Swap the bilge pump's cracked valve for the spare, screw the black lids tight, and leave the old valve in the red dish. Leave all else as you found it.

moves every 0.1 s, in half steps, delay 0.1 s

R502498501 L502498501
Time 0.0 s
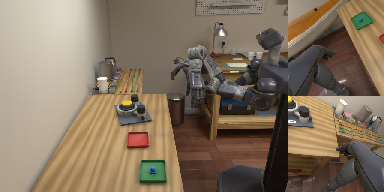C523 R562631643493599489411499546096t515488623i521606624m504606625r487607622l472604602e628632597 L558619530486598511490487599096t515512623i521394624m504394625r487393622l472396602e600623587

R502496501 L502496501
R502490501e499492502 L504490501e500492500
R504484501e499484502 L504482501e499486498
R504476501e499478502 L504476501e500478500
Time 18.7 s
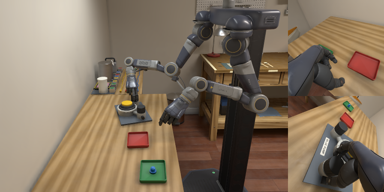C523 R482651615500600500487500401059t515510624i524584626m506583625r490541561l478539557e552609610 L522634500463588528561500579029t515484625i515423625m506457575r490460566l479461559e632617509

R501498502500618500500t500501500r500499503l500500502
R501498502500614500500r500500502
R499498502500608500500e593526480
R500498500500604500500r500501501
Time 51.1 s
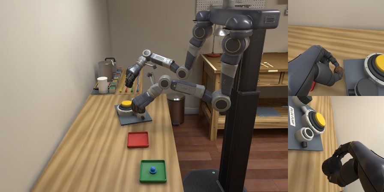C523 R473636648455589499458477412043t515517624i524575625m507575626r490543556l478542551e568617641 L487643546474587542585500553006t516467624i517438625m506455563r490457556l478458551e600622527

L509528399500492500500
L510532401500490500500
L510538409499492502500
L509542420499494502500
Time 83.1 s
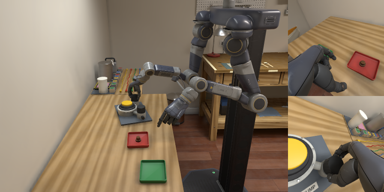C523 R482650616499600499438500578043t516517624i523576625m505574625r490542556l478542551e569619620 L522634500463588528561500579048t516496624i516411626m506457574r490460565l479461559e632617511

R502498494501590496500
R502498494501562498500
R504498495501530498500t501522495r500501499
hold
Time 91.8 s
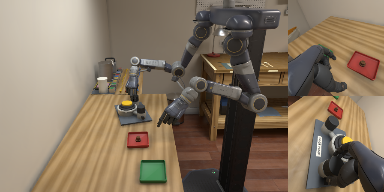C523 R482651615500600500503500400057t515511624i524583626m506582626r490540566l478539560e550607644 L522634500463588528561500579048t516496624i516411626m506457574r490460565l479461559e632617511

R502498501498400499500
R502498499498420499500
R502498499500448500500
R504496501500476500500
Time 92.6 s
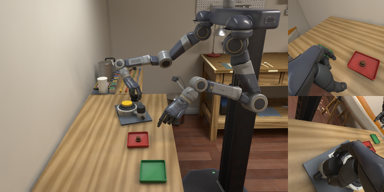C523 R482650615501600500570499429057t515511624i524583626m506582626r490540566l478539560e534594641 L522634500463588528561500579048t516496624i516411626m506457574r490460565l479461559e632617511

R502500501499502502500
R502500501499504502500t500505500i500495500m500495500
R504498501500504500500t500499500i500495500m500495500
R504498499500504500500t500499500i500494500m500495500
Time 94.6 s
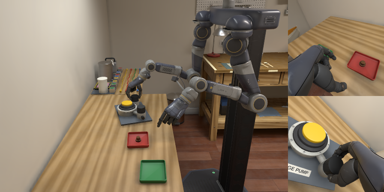C523 R482651616500600499401500510042t514517624i525575625m506574625r490541557l478541552e581622627 L522634500463588528561500579048t516496624i516411626m506457574r490460565l479461559e632617511

R505500495502602499500m500483494r499501499l500501500e452492479
R504500495502590499500
R504500495502574499500
R505498497502558499500t510531492m498482494r500501500
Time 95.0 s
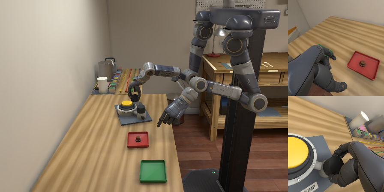C523 R482651616499600499430500571042t510517624i525574625m507575625r490542556l478542551e571620623 L522634500463588528561500579048t516496624i516411626m506457574r490460565l479461559e632617511

R505498497501546498500
R506498500501530496500t517530492i496483496m498480494
Rt521531492
Rt524531492m498479493
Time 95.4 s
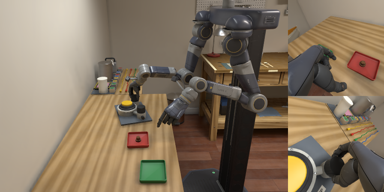C523 R481651615499600500451499587040t503519623i526572625m508576626r490543556l478542551e567618621 L522634500463588528561500579048t516496624i516411626m506457574r490460565l479461559e632617511

R509498498
R504498501500500500500t525531491i495483496
hold
Rt525532490
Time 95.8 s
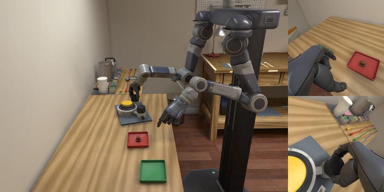C523 R481651616498600500449499586041t505518623i526572625m508575626r490543556l478542551e568619621 L522634500463588528561500579048t516496624i516411626m506457574r490460565l479461559e632617511

R502498499
R502498501500500500500
hold
hold
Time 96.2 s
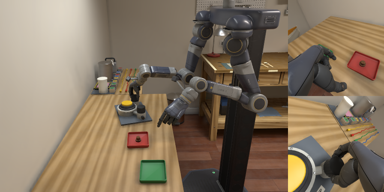C523 R481651616498600500446499584041t506517623i525572626m507574625r490543556l478542551e568619622 L522634500463588528561500579048t516496624i516411626m506457574r490460565l479461559e632617511

hold
hold
R505498497501510498500t514519497i497490498m498489497
R507498496499514496500t501502500i500499500m500499500
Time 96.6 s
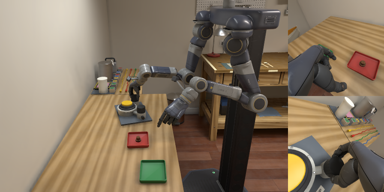C523 R481651616498600500447499585042t506517623i525573626m507575626r490543556l478542551e568619622 L522634500463588528561500579048t516496624i516411626m506457574r490460565l479461559e632617511

R507498498499512496500t500498500i500501500m500501500
R507498498t501497500i500502500m500501500
R507494498501500498500t501496500i499503500m500502500
R506486500500494500500t503494500i499506499m500505499r500499502l500499501
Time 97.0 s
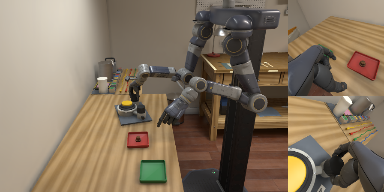C523 R482650615500600500450500587049t506514623i526577626m508579626r490543556l478542551e567618621 L522634500463588529561500579048t516496624i516411626m506457574r490460565l479461559e632617511

R508474502499490502500t505488501i499515499m499513499r500498503l501498503
R511462505501488504500t506483501i498522499m499521499r500497504l501498506
R521452514505482514500t505487501i499515500m499513500r500499506l500499504
R534444522506474522500t504494500i499505500l500500502
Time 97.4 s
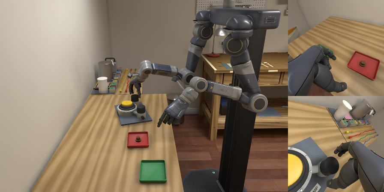C523 R484642616495600501442496581086t512497624i524598625m507598625r490540561l478540556e571620623 L522634500463588529561500579048t516496624i516411626m506457574r490460565l479461559e632617511

R552444531510468534500r500500504l500500502
R562448538509462542500m500499500
R562454538509462542500r500500502
R553462533510468538500l501500501
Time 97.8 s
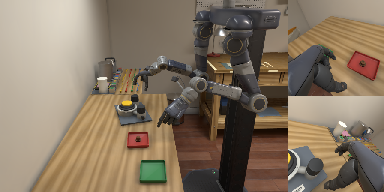C523 R495631624467594503427473562086t515496624i524597625m507597625r490540565l478540558e601622627 L522634500463588529561500579048t516496624i516411626m506457574r490460565l479461559e632617511

R537474525507476527500
R522484516504484518500
R511492507502494509500l500499501
R503498503
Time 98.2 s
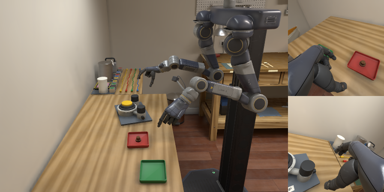C523 R500626627454589501424460551086t515496624i524597625m507597625r490540566l479540559e616618627 L522634500463588529561500579048t516496624i516411626m506457574r490460565l479461559e631617511

hold
R502500501500500500500
hold
hold
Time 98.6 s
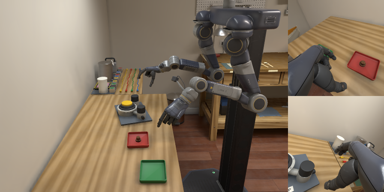C523 R500626627453588501424459551086t515496624i524597625m507597625r490540566l478539560e617618627 L522634500463588529561500579048t516496624i516411626m506457574r490460565l479461559e631617511

hold
hold
hold
hold
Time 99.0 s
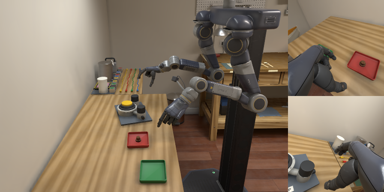C523 R500626627453588501424459551086t515496624i524597625m507597625r490540566l478539560e617618627 L522634500463588528561500579048t516496624i516411626m506457574r490460565l479461559e631617511

done
